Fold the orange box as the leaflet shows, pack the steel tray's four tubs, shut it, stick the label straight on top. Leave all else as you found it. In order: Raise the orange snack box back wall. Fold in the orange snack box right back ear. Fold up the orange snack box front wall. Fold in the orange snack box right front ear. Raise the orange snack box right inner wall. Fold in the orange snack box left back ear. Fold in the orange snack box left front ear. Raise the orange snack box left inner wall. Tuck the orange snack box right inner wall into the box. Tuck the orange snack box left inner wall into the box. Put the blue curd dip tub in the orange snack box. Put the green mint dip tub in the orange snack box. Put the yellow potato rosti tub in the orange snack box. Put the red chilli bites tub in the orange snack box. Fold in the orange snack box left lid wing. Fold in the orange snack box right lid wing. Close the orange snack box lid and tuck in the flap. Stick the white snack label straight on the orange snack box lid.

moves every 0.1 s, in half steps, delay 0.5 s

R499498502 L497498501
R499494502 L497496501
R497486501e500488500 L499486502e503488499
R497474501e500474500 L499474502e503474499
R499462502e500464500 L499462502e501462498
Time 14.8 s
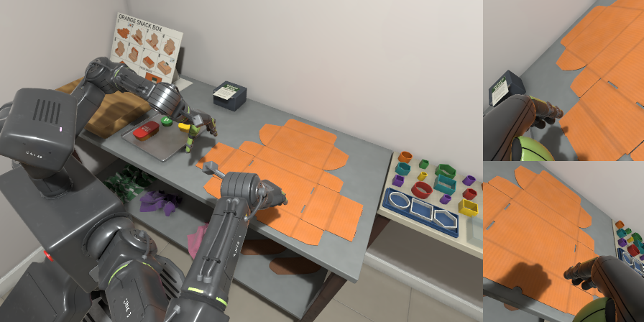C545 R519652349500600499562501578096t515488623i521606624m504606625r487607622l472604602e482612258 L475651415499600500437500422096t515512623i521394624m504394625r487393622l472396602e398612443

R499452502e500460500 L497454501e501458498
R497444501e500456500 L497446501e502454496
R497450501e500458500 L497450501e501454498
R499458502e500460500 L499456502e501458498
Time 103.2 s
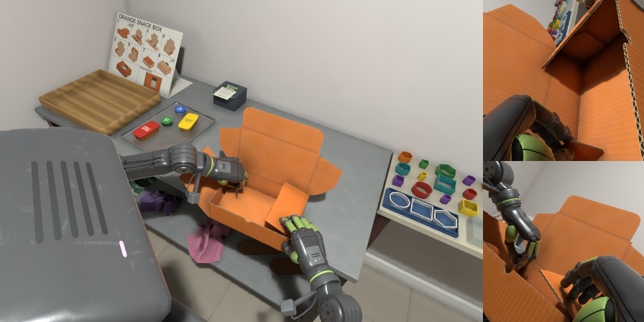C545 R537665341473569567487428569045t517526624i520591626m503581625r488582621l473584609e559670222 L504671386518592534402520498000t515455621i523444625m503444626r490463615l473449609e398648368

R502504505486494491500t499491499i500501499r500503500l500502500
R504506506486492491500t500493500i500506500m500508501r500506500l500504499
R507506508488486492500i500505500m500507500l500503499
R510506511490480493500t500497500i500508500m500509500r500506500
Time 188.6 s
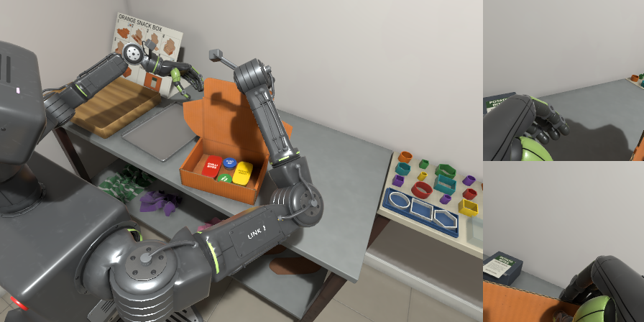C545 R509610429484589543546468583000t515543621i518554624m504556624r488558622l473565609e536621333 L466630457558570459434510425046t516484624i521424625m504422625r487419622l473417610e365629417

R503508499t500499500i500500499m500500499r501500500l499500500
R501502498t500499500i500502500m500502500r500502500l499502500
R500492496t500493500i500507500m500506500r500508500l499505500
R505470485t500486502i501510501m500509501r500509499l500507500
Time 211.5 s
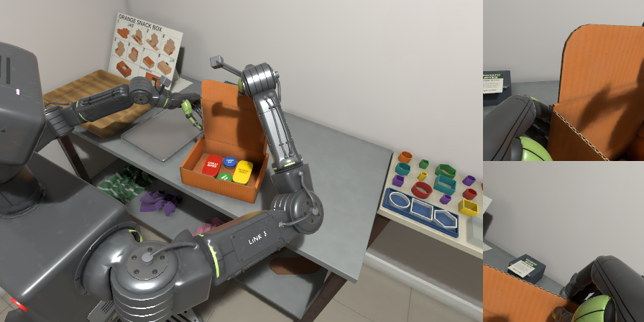C545 R504611426476589540528467590000t517547621i519558625m504556624r487556622l473558609e536624331 L477643433565571471451509414045t514489625i521428626m504429625r488429622l472427609e362638414

L507496503i500502500m500502499l500502500
R501522498 L505496503t501492499i500503500m500503500r500502500l500502500
L505496504t502491498i500503499m500503499
L505496504t502490498i499503499r500502500l500502500
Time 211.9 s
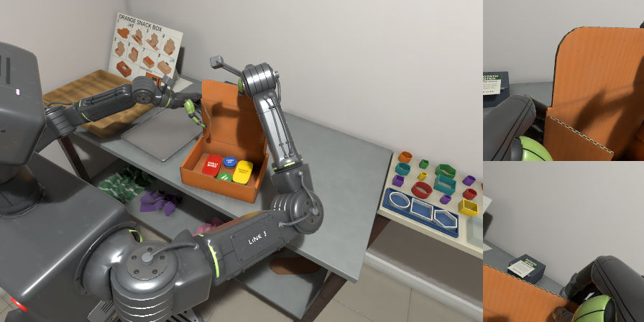C545 R504611426476589540528467590000t516547620i519558625m504557624r487556622l472559609e536624331 L479643433565571471451509414033t514480624i521432625m504430625r488433622l472431609e365638414

Rt497521489 L503496504t502489498i499504499m500503499r500502500l500502500
Lt501490498
L500498500t501490498i500503500m500503500
L499498497t501489498i500503500m500503500r500502500l500502500
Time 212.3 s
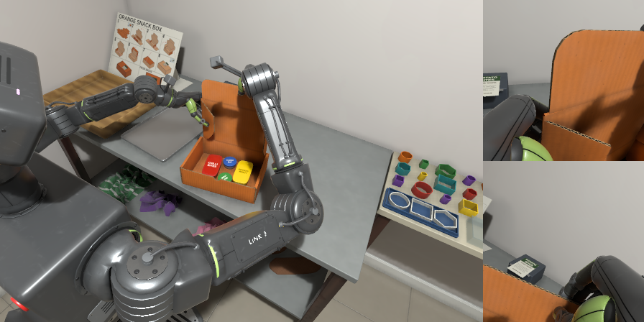C545 R504611426476589540528467590000t516547620i520558625m503556624r487556622l472559609e536624331 L481643434565571471451509413027t514476624i521435625m504433625r488436622l472434609e366638415

L497500496t500507502i501491502m500494502r500492500l500492500
L496500498t500511502m500493501
L496500498t500513502i500490501m500493501r500491500l500491500
L493502497t500510500i500494500m500495500r500494500l500494500
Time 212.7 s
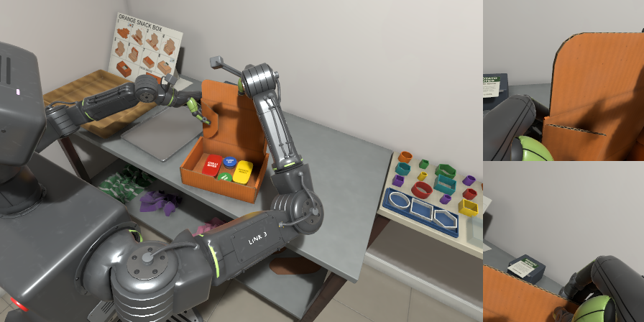C545 R504611426476589540528467590000t516546620i520557625m503556624r487556622l472559609e536624331 L481642434565571471451509413017t515470623i520439624m504436624r488438622l472436609e367638415

L489504495t500507500i500496500m500496500r500496500
L485504495t500506499i500496500m500495500r500495500l500495500
Rt496521490 L484504497t500506499i500495500m500495500r500495500l500495500
L483502499i500495500m500495500r500495500l500495500
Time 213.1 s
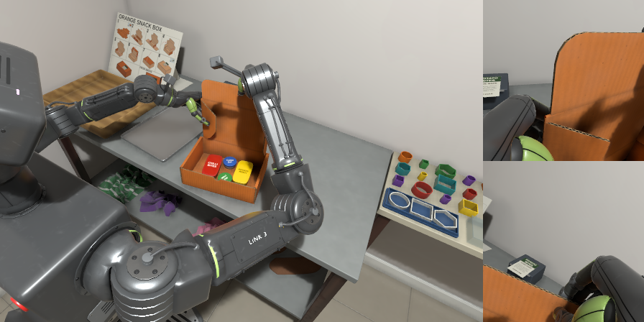C545 R504611426476589540528467590000t516546620i520557625m503556624r487556622l472558609e536624331 L480642434565571471451510413030t515477625i521432626m504431625r488431622l472430609e366638415

L479500501t500505499i500494500m500495500r500495500l500494500
R502522501 L473496510r500496500l500496500
L467492520t501503500i500495500m500496500r500495500l500496500
L462486524t501499501i500497500m500497500
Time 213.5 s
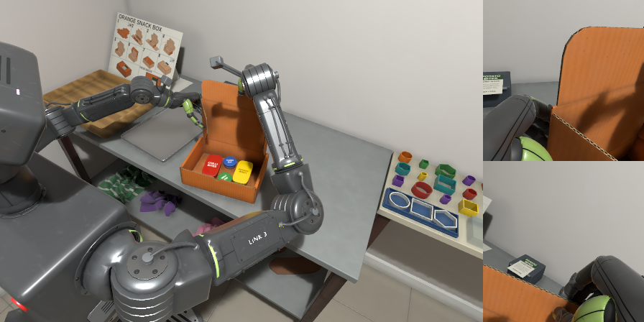C545 R504611426476589540528467590000t516546620i520557625m503556624r487556622l472558609e536624331 L478643434565571471451510413046t515487625i521426625m504426625r488425622l472423609e363638414

L459476523t500497501i500501500m500501500r500501500l500501500
L450450523t500491501i500505500m500503500r500502500
L443428522t500496500i500502500m500501500
L460446515t500490499i500504499m500502499
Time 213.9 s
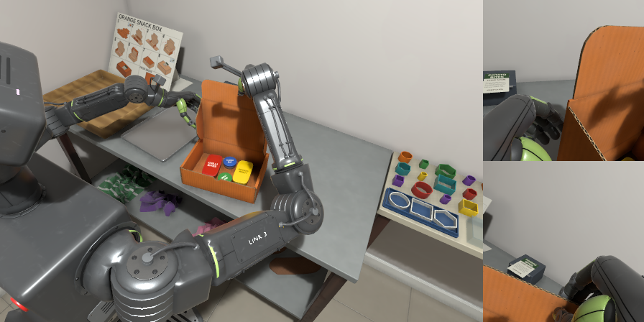C545 R504611426476589540528467590000t516546621i520557625m503556624r487556622l472558609e536624331 L472643435565571471451510413057t515492623i521420625m504420625r488419622l472417610e359638413

Lt500501500i500499500m500499500
Lt500502500
hold
Li500499500
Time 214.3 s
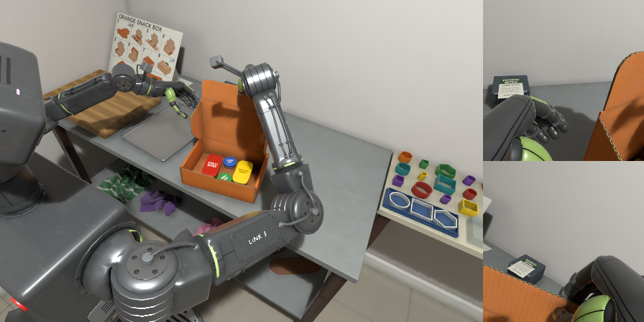C545 R504611426476589540528467590000t516546621i520557625m503556624r487556622l472558609e536624331 L462635441565570471451510413051t515487625i521421626m504420625r488419622l472417610e352634413

hold
Rt495521489i500475487m502487493r501496499
hold
L501500498
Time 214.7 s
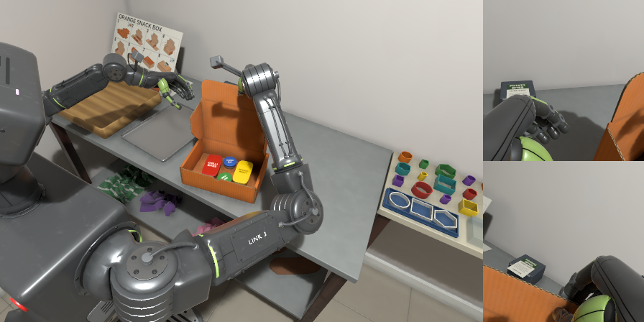C545 R504611426476589540528467590000t516546621i520557625m503556624r487556622l472558609e536624331 L459631442565571471451509413051t515486624i521420625m504420625r488419622l472417610e349631413

Rm500488494
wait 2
R499520488511502494500
R497520479527502490500
R497520474532502488500
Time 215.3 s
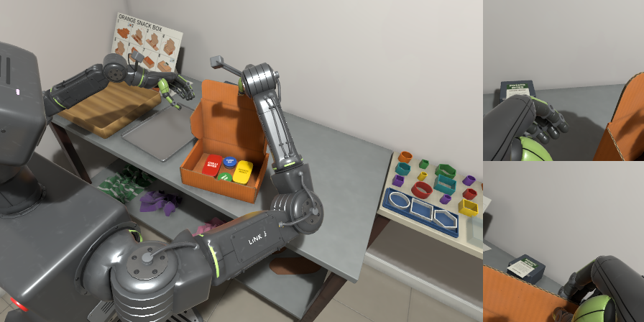C545 R505611426476589540528467590000t516546621i521557625m505556624r488556622l473558609e536624331 L459631442565571471451509413052t515487624i521420625m504420625r488419622l472417610e349631412

R497520474534504489500
R498524475536504488500
R499528478535502487500
R501534478535502487500
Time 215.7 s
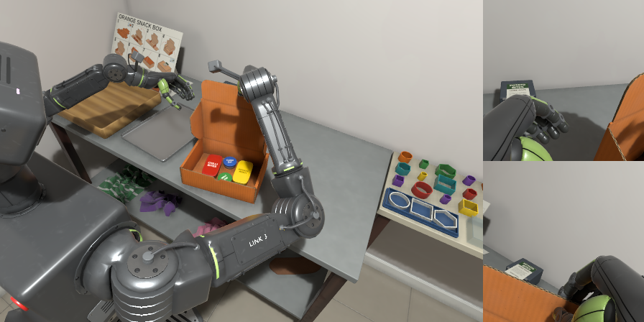C545 R504611426478587544528463589000t516546621i521557625m504557624r488556622l473559609e537625330 L459631442565571471451509413052t515487624i521420625m504420625r488419622l472417610e349631412

R500540480534504489500 L506496496501498503500t500501500i500499500l500499500
R501546483534504489500t504525484i499480491m500491496r500494497l500497499 L516484490508496521500e527468517
R503552488534502489500 L526470481515496538500i500499500m500499500r500499500l500499500
R506554492534502489500 L532462478516494545500t500501500i500499500
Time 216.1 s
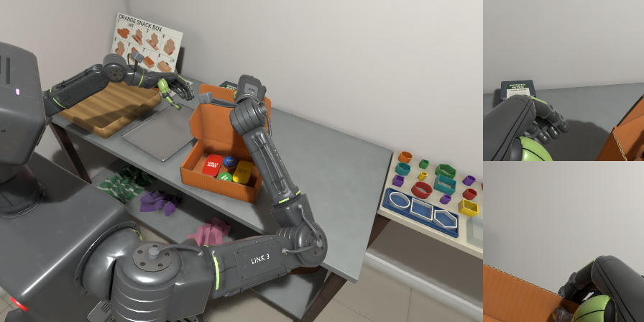C545 R502612421486572568523435573000t516547621i521558625m504556624r488556622l472559609e539636320 L459631442565571471451509413052t515487624i521420625m504420625r488419622l472417610e349631412

R507556494533504491500 L534464478517492548500t500501500i500499500m500498500r500498500l500499500
R508556497532504493500t502522487 L533464480519492549500i500499500m500499500
R507554499532504493500 L534464478519494549500t500501500i500499500m500499500l500499500
R506552501533502491500t503525485r502492497 L534468478517494548500t500501500i500499500m500499500
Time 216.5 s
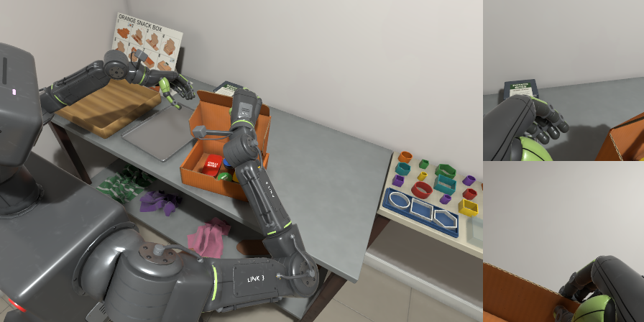C545 R501614416491550586516416551000t517548620i519559625m504558625r487557622l472560609e537650309 L460629441558578475451508413053t515487624i521419625m504420625r488419622l472417610e351628414

R508552506535502492500i502481492l500498500 L539474478516494545500t500502500i500498500m500498500r500498500l501498500
R510554511532502493500 L560478480512496532500
R510556516529502496500t504528483r501492497 L582484481506498516500t500502500i500498500
R507540512516502499500 L580500484m500499500e577478476
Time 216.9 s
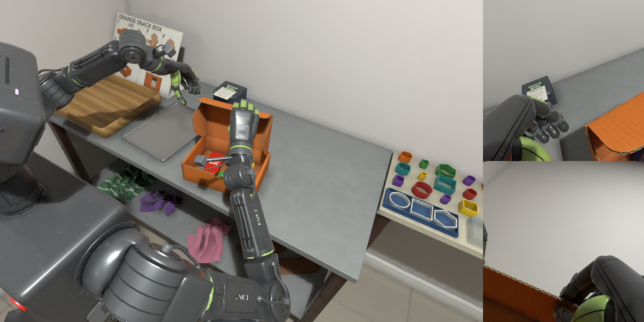C545 R500621415494526596507404526000t517547620i518559625m503559625r487558623l472559609e524669301 L465622437528595489454503411055t515488624i521418625m504418625r488417622l472415609e369614419

L562518489502500501500
Rt505531481i498484493 L539532492
R504514502 L519542493
L509544495
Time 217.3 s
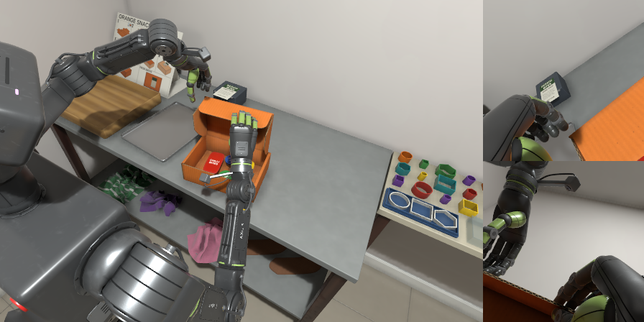C545 R501628416496500600498400500000t517545621i521557625m503560625r488560623l472559609e499684301 L475617433501600499457500410058t515490624i521416625m504416625r488416622l473413609e391600417

L506542496
L505524498
L503508499
Rt506532480i501485494l501498500
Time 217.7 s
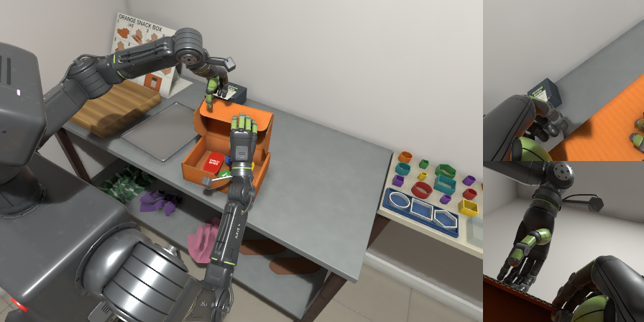C545 R502630417497493600497400493000t517544622i520557625m503560626r487561623l472559610e490686305 L487622431499600500457500410060t515491624i521416625m504416625r488415622l473413609e403598414

R504512500496498505500 Lt501500500
hold
hold
R504510502t505525486i498488495m501490496r500493497
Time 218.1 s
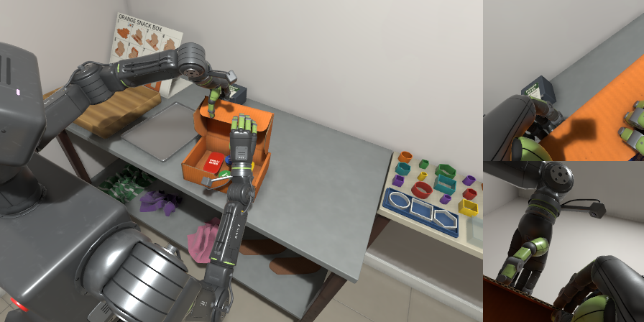C545 R502630417497493600497400493000t516544622i519557625m503561626r487561623l472559610e490686304 L488629430500600500457500410060t514491624i521416625m504416625r488415622l473413609e404603414

R503508499t501509496i499496499m500497499r500498499l500499500
R503506499t500499500i500501500m500501500r500501500l500501500 Lt502500500
R504504497
R502502496t500498500i501503500m500503500r500502500l500502500
R500498496t500500499i500500499m500501500r500500499 Lt501499501
R500496496t500490501i500508500m500508500r500508499l499510500
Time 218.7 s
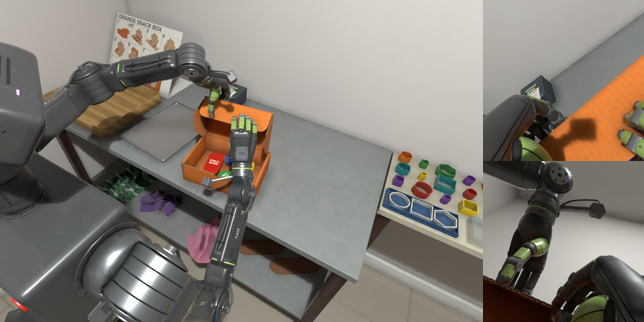C545 R502630417497493600497400493000t517543622i521557625m503561626r487561623l473559610e490686304 L488629430500600500457500410060t514491624i521416625m504416625r488415622l473413609e404603414

R500496491499500502500t499489501m500506499r501506499l500510499
R501492474495500502500t499487502i499507501r500506499l500509499 Lt501498500
R504490453489500504500t499491501i499505500m501502500l500505499
R511488443485498504500t499494501m501501500
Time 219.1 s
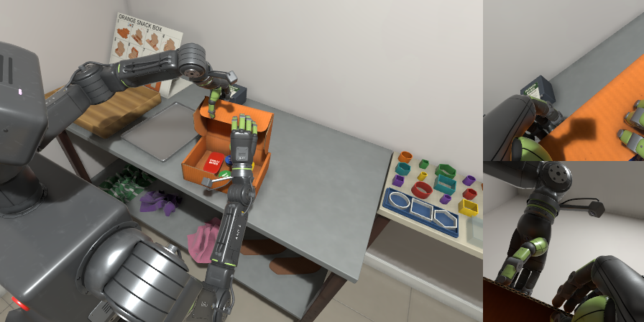C545 R502631417496495600498400495006t516541623i522560625m503563626r487564623l473561610e491686304 L488629430500600500457500410061t515492624i521416625m504416625r488415622l473413609e404603414

R524486445482498505500t500496500i500502500
R557480449480498506500r500499500
R588476453478498505500t500499500l500499500
R603474455476498504500 Lt500498500
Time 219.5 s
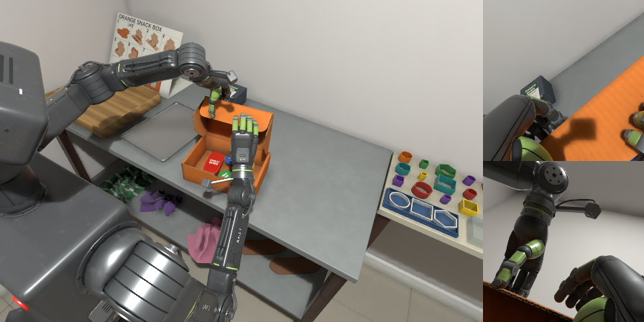C545 R502630413497498600499400498025t515529624i521567625m503569625r488571622l473571609e492687301 L488629430500600500457500410061t515492625i521416625m504416625r488415622l473413609e404603414

R603474460474498503500 L499502497503500499500t500494500i500506500m500506500r500506500l500505500
R605480469470494497500 L495508487514502493500t500488500i500512500m500512500r500512500l500511500
R601488481467488491500 L494516475526504488500i500512500m500512500r500512500
R582490494468488487500 L491518467526504486500t501489500i500499500m500500499r500505500l500503499
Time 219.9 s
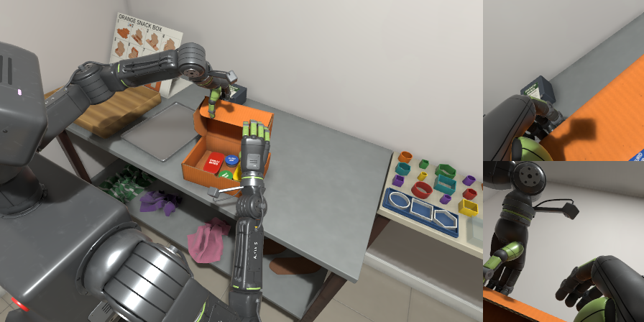C545 R511628402495513599504401513031t515524624i521570625m504570625r487571622l473573609e509681286 L488629430500600500457500410061t515491625i521416625m504416625r488415622l473413609e404603414

R564490501472490489500e546380495 L486518463524502487500t501495499i500502499m500500499r500502500l500503500e481512507
R548492505475488488500r500498500l500498500e530408507 L485518462523500489500t502496499i500503499m500500499r500502499
R533492504474478486500t501508498i500496499m500498499e522434524 L484524459525500489500t503496499i500508499m500506500r500502499l500505500
R515490505474470484500t500504500i500495500m500496500r500495500l500496500e516460536 L483528457526500488500
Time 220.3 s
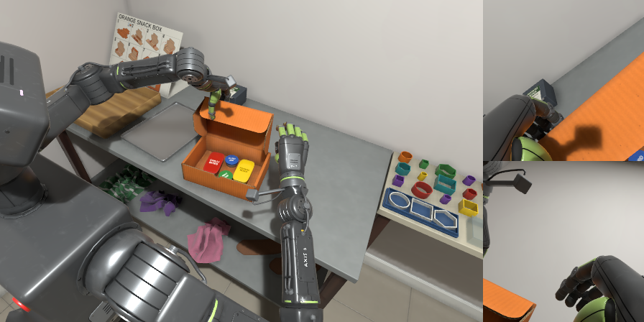C545 R534625394491534594503406534031t515524624i521570625m504570625r487570622l473572609e534656270 L488630429503600507456507410050t514488625i521422626m504423625r488424622l473421610e402604415

R503492508474466481500t500503500m500496500l500496500 L482534454526500488500t503494500
R499490513472464480500t499501501i500497501m500496501r500495500l500495500 L483538452526500486500t501494500m500502500
R494488513470462479500t500503500i500496500m500496500 L484546453526502488500m500503500
R490486513472462480500i500495500m500495500r500495500l500495500 L484554455525502489500t501495499i500508499m500505499
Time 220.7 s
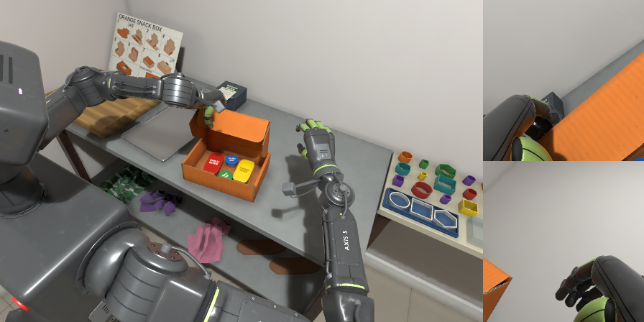C545 R548625394486553583491415553031t515524624i521570625m504570625r487569622l473571609e546629268 L486633422512596525457528414046t513484624i521423625m504424625r488427622l473426609e398607416

R487486514472462480500t500504500i500496500m500495500 L484560459523500489500t500496499e521534492
R484488515473462478500i500495500m500495500r500495500l500495500 L486560463520500490500t500494499i500512499m501508498r500501500e525534489
R483486517471460478500t500503500m500495500 L489548473515500492500t500491499i499510499r500501500e523528489
R483488518470462479500t500504500i500494500m500495500r500494500l500495500 L490540478508500497500t500492499i499508499e514526493
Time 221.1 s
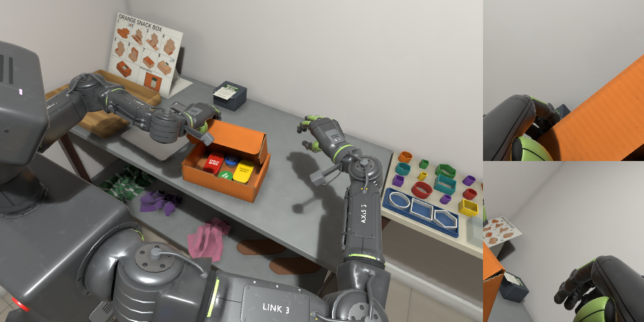C545 R549625395476569568468428562022t515528624i521565626m504566625r487565622l473567609e550622279 L484638415521588542461547421043t514482624i521424625m504425625r488426621l473428609e398611416

R481488518470462479500t500504500i500494500m500495500r500494500l500495500 L492530485497500501500t500497500i500501500m500500501
R482490516472462480500t500504500i500494500m500495500r500494500l500495500 L492520489489500506500t500501500i501498500m499498501l500501500
R485492508480474486500t500504500m500495500l500496500 L493512492482500509500t500503500i501496500m499496501r500498500l500499500
Rt500504500i500497499 L493508492479500512500t499499500i501500500m499500500r500501500l500501500
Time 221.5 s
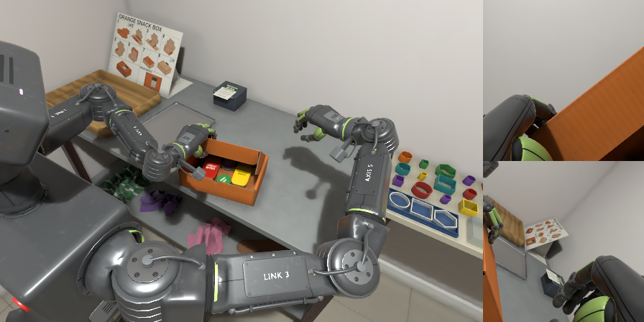C545 R548623397472585544441449562013t515532624i521560626m504560625r487559622l473562609e550616298 L481648407529577556465563431038t515480624i521427625m504428625r488427621l473428609e402617415

R497498496499498497500t500504500 L493504490476500513500t499499500i500499500m500500499r500498500l500498500
Rt500504500 L493500490474500514500t499501499i499498500m500498499r500496500l500496500
Rt501511496i499493497m500497498 L493498490472500513500t499507499i499492500m501491499r500489500l500488500e491494505
Rt502523489i498486494m500494496 L493498490472500513500t499503500i499495500m501494500r500493500l500492500
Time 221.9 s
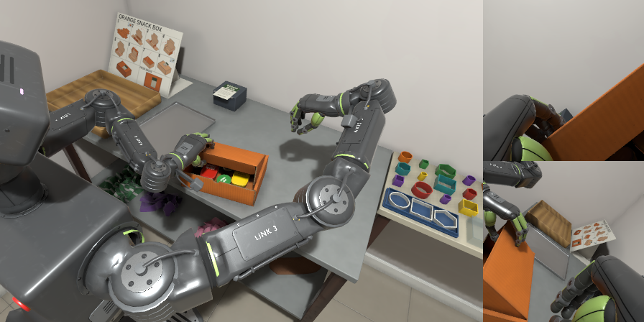C545 R546621400477596517419472551002t515537624i521553626m504554625r487553622l473556609e542604322 L480654403529577556465563431037t515480624i521427625m504429625r488428621l473428609e404622414

Rt502520491i498488495m500494497 L493500490469500514500t499506500i499492500m501491500r500491500l500490500
Rt502510496i500492497m500498499 L493506490466500517500t499504500i500494500m501494500e495496502
Rt501499500i502497499m500500501 L494514489466500517500i500496500e493484506
Rt501499500 L493522486468500516500t500499500l500498500e496490503
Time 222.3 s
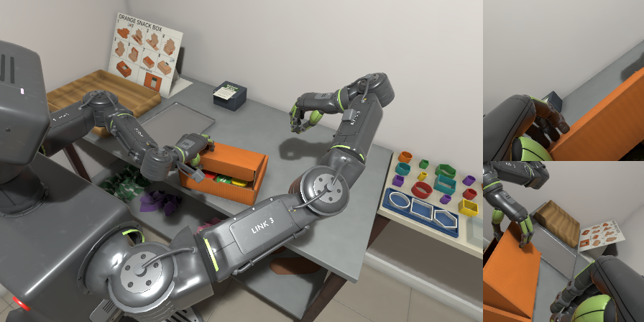C545 R545621400479597512416476548000t515540625i521551626m504550625r487551622l473553609e540602326 L479655401521588542460547422048t515486624i522422625m503423625r488426621l473427609e403623414

L493526486474500512500i500501500m500501500
L494528489481500509500i500502500m500504500
L496520494489502506500t501498500i500504500m500505500
L495506497m500505500
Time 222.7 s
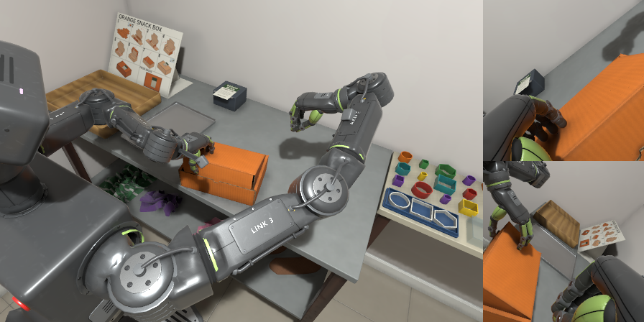C545 R545621400479597512416476548000t514544623i521552626m504549624r487551622l473553609e540602326 L477657398509598518456520413068t514494624i521411625m504411625r488414621l473413609e401622415

L496480498m500505500
L498456499e502452505
L498442499e505420504
Re497498505 L496438503t500498500i500503500m500502500r500502500l500502500e498424504
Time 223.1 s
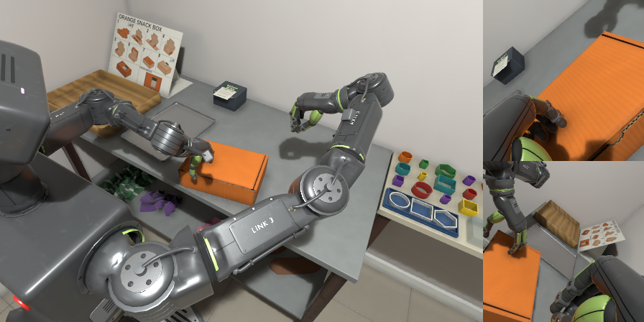C545 R545621400479597512416476548000t515541624i522551625m504549625r487551622l473553609e540602326 L477662395501600501455501411067t515493624i521411625m504410625r488414621l473412609e401622415

L497450536509500495500t500494500m500501500e480450506
L493464581518500491500t500497500m500502500r500503500
L491472604521500488500t500492500i500504500m500502500r500503500l500503500
L491472610524500487500t500498500i500503500l500502500
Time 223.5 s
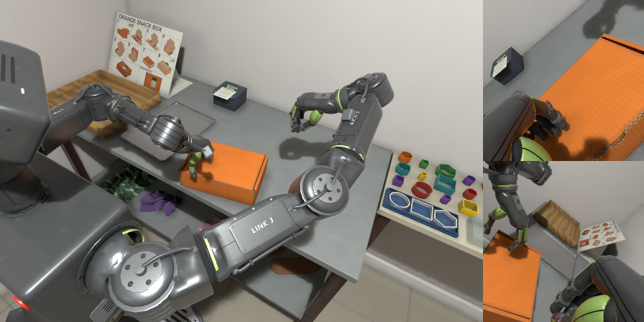C545 R545621400479597512416476548000t515541624i522551625m504549625r487551622l473553609e540602326 L476659395500600500454500411062t515492624i521414625m504415625r488414621l473412609e401618415

L493474609526500488500t500495500i500503500r500504500l500504500
L494474608526502488500t501485498i500508499m500505500r500505500l500505500e453496507
L492474607524502487500t500498500i500504500e454496505
L491472609525500485500t499500501i500504501r500505500l499504500
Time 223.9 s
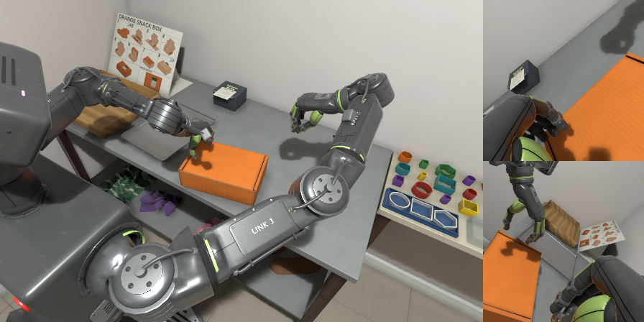C545 R545621400479597512416476548000t515541624i522551625m504549625r487551622l473553609e540602326 L476648406504600508454509411056t515488624i521417625m504417625r488416621l473414609e396607417

L491476609525500485500m499504500
Rt501503499i499497499 L491476609524502487500t500493499i500503499m500501500r500504500l500504500
L491476609524502487500t500499500i500503500m500501501r500502500l500502500e478508501
L494474608525500485500t501494499i500505499m500501500r500504500l500505500e487506500
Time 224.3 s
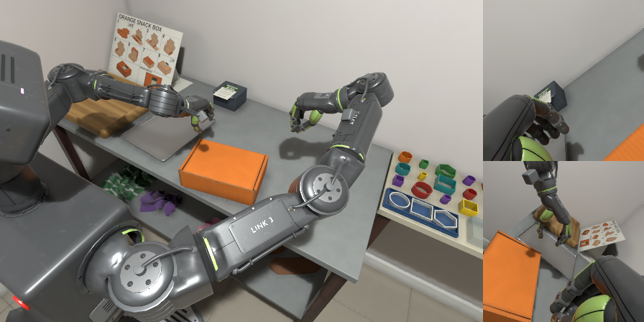C545 R545621400479597512416476548000t515541624i522551625m504549625r487551622l473553609e540602326 L476643431513596526455529415040t516477623i521424625m505421625r488421621l473420609e385606419

L495474606526500486500t501485496i500510498m500505499
L494476608526500488500t500497500i500505500m500505500r500504500l500504500
L494478608524502487500r500504500l500503500
Rt501502499 L495476606525502485500m500504500
